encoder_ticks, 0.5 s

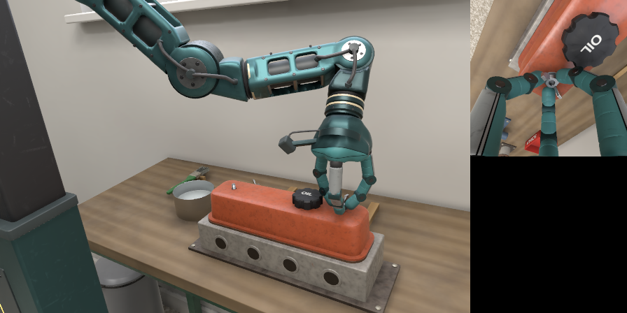R joints 67 35 61 -39 -107 -78, 200 -453 162, 1 0 -100, 100 5 1, 16, tips 0 -14 152, 17 10 152, -13 8 152. Torso joints 828. Base. Camera -377 -603 498, 79 49 -37, 49 -87 -10
2814,2445,2740,1609,828,1161,16,0,-14,152,17,10,152,-13,8,152,828,0,0,2048

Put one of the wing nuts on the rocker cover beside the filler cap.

2808,2424,2790,1598,803,1146,48,0,-32,152,30,17,152,-26,15,152,828,0,0,2048
